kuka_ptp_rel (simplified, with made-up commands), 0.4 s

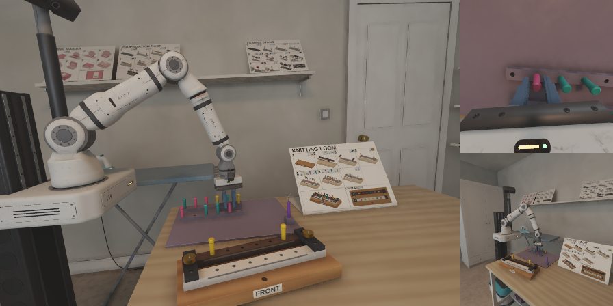R joints -17 53 105 -1 22 95, 556 149 56, 0 0 -100, -98 -22 0, 25. Torso joints 604. Base. Camera 550 -695 406, 2 99 -15, 100 -3 -6

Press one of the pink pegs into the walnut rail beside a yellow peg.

PTP_REL {A1 -0.04, A2 0.04, A3 0.02, A4 0.00, A5 -0.02, A6 0.05}
GRIP(1.3)
